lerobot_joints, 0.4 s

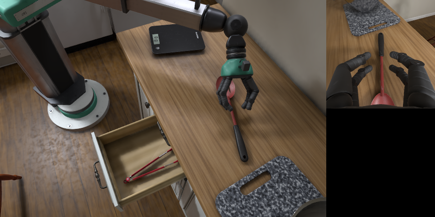R joints -14 216 248 -48 -68 161, 1097 87 971, 54 -58 -61, -73 -68 0, 42, tips 19 -29 147, 18 29 147, -18 29 147, -18 -29 147. Torso joints 792. Camera 1153 -372 1601, -32 41 -85, 79 62 0
{"j1.pos": -14.0, "j2.pos": 215.7, "j3.pos": 247.9, "j4.pos": -48.4, "j5.pos": -67.7, "j6.pos": 161.3, "grip.pos": 33, "thumb_x.pos": 18.5, "thumb_y.pos": -29.2, "thumb_z.pos": 146.8, "index_x.pos": 18.4, "index_y.pos": 29.0, "index_z.pos": 146.9, "middle_x.pos": -18.4, "middle_y.pos": 28.6, "middle_z.pos": 146.7, "ring_x.pos": -18.4, "ring_y.pos": -28.7, "ring_z.pos": 146.7, "t1.pos": 792.5}

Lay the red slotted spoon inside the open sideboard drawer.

{"j1.pos": -13.7, "j2.pos": 217.7, "j3.pos": 249.9, "j4.pos": -46.9, "j5.pos": -68.1, "j6.pos": 160.5, "grip.pos": 33, "thumb_x.pos": 18.5, "thumb_y.pos": -28.6, "thumb_z.pos": 147.2, "index_x.pos": 18.4, "index_y.pos": 29.2, "index_z.pos": 146.9, "middle_x.pos": -18.4, "middle_y.pos": 28.6, "middle_z.pos": 146.9, "ring_x.pos": -18.4, "ring_y.pos": -29.0, "ring_z.pos": 146.7, "t1.pos": 792.5}
